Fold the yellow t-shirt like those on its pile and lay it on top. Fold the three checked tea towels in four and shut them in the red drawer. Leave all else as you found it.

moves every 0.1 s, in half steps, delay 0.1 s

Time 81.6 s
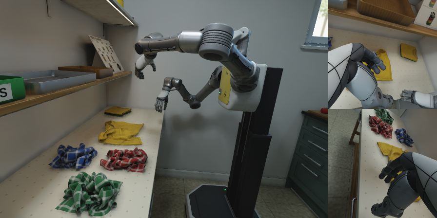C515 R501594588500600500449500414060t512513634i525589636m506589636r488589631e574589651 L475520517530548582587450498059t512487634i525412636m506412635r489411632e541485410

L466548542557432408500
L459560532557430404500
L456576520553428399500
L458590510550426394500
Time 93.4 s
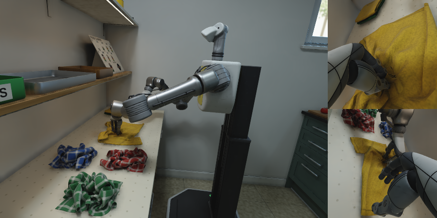C515 R466595577501600500444500417052t513517634i525586636m506585636r488586631e543589636 L428623531499600500537500407000t517458635i524443636m507441637r489448632e474552430

R503508454501486502500t500508499i499496499m500498499 L497456499501500506500t506458477
R505510447500482500500t500501500i500498500m500499500 L496462500501500506500t506458477
R503512444500480500500t500503500i500497500m500498500 L491470500500500509500t506458477
R500512443500480500500t499497500i500500501m501500500 L487476501501500511500t506458477
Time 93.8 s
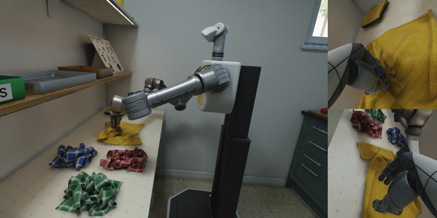C515 R466597568500600500454500411045t514521634i525582635m506583635r489583631e539590632 L427615531495600500537502407000t517458635i524443636m508441637r489448632e474548429

R502512442500480500500e472508467 L483478501501500511500t506458477
R502512442498480501500i500501500m500501500e473510464 L481480502501500511500t506458477
R502514442498480501500 L479482503501500511500t506458477
R501514440500480500500 L477484504501500511500t506458477
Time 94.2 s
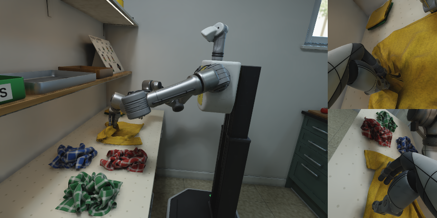C515 R466600555500600500468500405047t513519634i525582636m507583635r489583631e533591626 L422611532487599500537505407000t517458635i524443636m508441637r489448632e473547428

R501514440500480500500 L476486504499500512500t506458477
R502516442498480501500 L475490503499500512500t506458477
R503518444498480501500 L475492503501500511500t506458477
R501518445500480500500 L476494504501500513500t506458477
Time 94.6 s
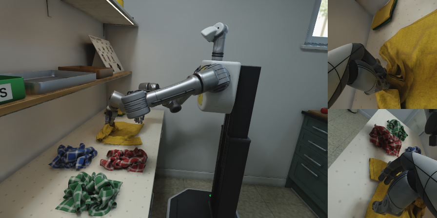C515 R466604542500600500483500401048t513519634i525583636m506583635r489583631e527592619 L416609532479598500536508407000t517457635i524443636m508441637r489448632e473547430

R501518445500482500500 L473498503501500513500t506458477
R500520447498484501500e480506461 L473500503501500511500t506458477
R498524448498484501500e482508460 L471498504501500511500t506458477
R499526450500484500500e481504463 L469498505501500511500t506458477
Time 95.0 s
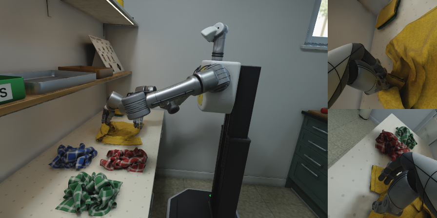C515 R466609531500600500497500400048t513519634i525583636m506583635r489583631e521593612 L409609533471596500535511407000t517457635i524442636m508441637r489448632e473549432

R496528449501486502500 L466500507501500511500t506458477
R495528450499486503500 L466500507499500512500t506458477
R496530452498486501500 L465502505499500512500t506458477
R496528458498486501500 L468502506501500511500t506458477
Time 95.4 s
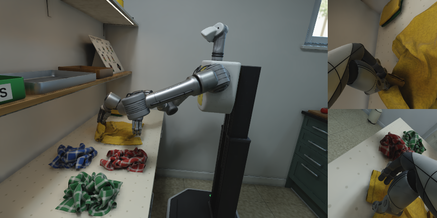C515 R464616519500600500508500400048t513519634i525583636m506583635r489583631e517593603 L401609535464593500534513407000t517457635i524442636m508441637r489448632e472550436

R497524464498488501500 L471502504502500510500t506458477
R497518473500492500500 L480502505501500506500t506458477
R499512483501494502500 L486500502500498504500t506458477
R501504493 L494498501t506458477
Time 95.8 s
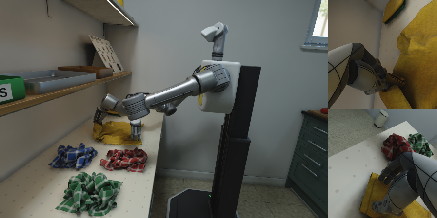C515 R463621512501600500516500401048t513519634i525583636m506583635r489583631e514593597 L395610536459591500534515407000t517457635i524442636m508441637r489448632e472552440

Lt506458477
R502498499 Lt506458477
Lt506458477
Lt506458477
R503502501 Lt506458477
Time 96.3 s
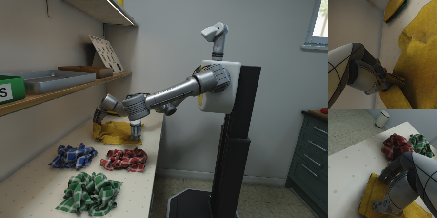C515 R463621512500600500517500401048t513519634i525583636m506583635r489583631e514592596 L394610535458591500534516407000t517457635i524442636m508441637r489448632e472553440

R503510501 Lt506458477
R503516501 Lt506458477
R503518501 Lt506458477
R503514501 Lt506458477
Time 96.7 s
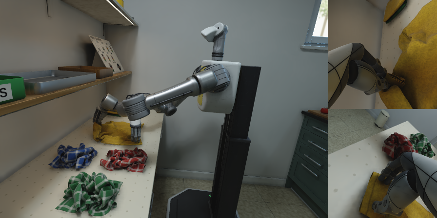C515 R463623512500600500517500401048t513519634i525583636m506583635r489583631e515593597 L394610535458591500534516407000t517457635i524442636m508441637r489448632e472553440

R502508499 Lt506458477
R502506499 Lt506458477
Lt506458477
R501504502 Lt506458477
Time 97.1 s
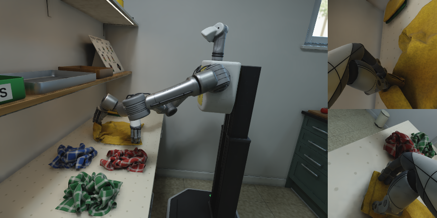C515 R463625512500600500517500401047t513519634i525582635m506582635r489583631e515593596 L394610535458591500534516407000t517457635i524442636m508441637r489448632e472553440

Lt506458477
Lt506458477
Lt506458477
Lt506458477
Lt506458477
Lt506458477
Rt500503500i500497500m500498500r500497500 Lt506458477
R503502501t501505500i500495500m500495500r500495500 Lt506458477
Rr500495500 Lt506458477
Rt501504500i500495500m500495500r500495500 Lt506458477
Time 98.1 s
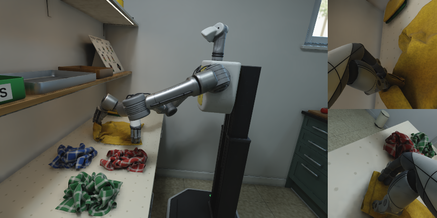C515 R463625511500600500517500401043t514521634i525581635m506580635r489580631e515593596 L394610535458591500534516407000t517457635i524442636m508441637r489448632e472553440

Rt501504500i500495500m500495500r500495500 Lt506458477
Ri500494500m500495500r500495500 Lt506458477
Rt501504500i500494500m500495500r500495500 Lt506458477
Rt501504500i500493499m500495500r500495500 Lt506458477
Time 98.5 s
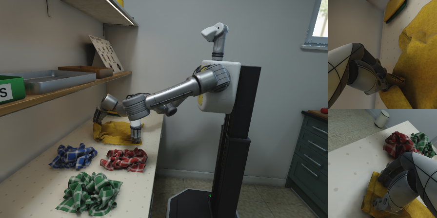C515 R463625511500600500517500401035t514525634i525579636m506574635r489573631e515594596 L394610535458591500534516407000t517457635i524442636m508441637r489448632e472553440

Rt501504500i500498499m500495500r500495500 Lt506458477
Rt501504500m500495500r500495500 Lt506458477
Rt501504500m500495500r500495500 Lt506458477
Rt501505500m500495500r500495500 Lt506458477
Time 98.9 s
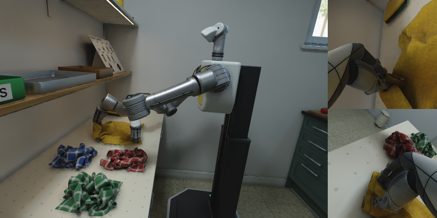C515 R463625512500600500517500401028t515528634i525577635m506569635r489567631e515594596 L394610535458591500534516407000t517457635i524442636m508441637r489448632e472553440

R501504502t501505500i499501500m500494500r500495500 Lt506458477
Rt501505500m500494500r500495500 Lt506458477
Rt501506500m500494500r500495500 Lt506458477
R503502501t501506500m500494500r500495500 Lt506458477
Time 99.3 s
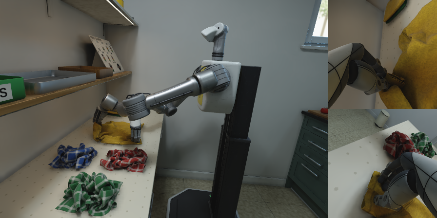C515 R463625512499600500517500401023t515532635i524577635m506564636r489561631e515593596 L394610535458591500534516407000t517457635i524442636m508441637r489448632e472553440

Rt501507499m500497499r500495500 Lt506458477
Rt501507499m500500499r500494500 Lt506458477
Rt501507499r500494500 Lt506458477
Rt500502499i500501500m500499500r500498500 Lt506458477
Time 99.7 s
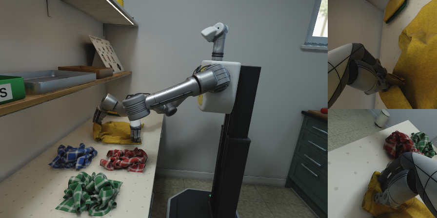C515 R463625512499600500517500401017t516536635i524578635m507561635r489554632e515593596 L394610536458591500534516407000t517457635i524442636m508441637r489448632e472553440

Rt501513496i500494499m500496499r500511499 Lt506458477
Rt503527489i499485497m499491497 Lt506458477
Rt505537481i499479494m499488494r500509500 Lt506458477
R503502501t503528485r500502500 Lt506458477
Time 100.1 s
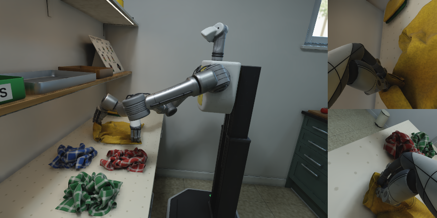C515 R463625512500600500517500401000t519551630i524568633m506559635r489563631e515593596 L394610535458591500534516407000t517457635i524442636m508441637r489448632e472553440

Rt502522488i499488496m500489495r500499500 Lt506458477
Rt502521488 Lt506458477
Rt502522488i498487496m500488495r500498500 Lt506458477
R503504501t502522487 Lt506458477
Rt502523487i498486495m499487495r500498500 Lt506458477
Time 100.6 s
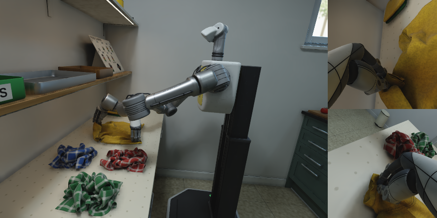C515 R463625512499600500517500401000t520554629i524566633m506559635r489562631e515593596 L394610535458591500534516407000t517457635i524442636m508441637r489448632e472553440

R503502501t502522487m499486494r500498500 Lt506458477
Rt502522487 Lt506458477
Rt502521488i499488495 Lt506458477
R501504502t502521488 Lt506458477
Rt502521488 Lt506458477
Rt502521488i498487495m500487494r500499500 Lt506458477
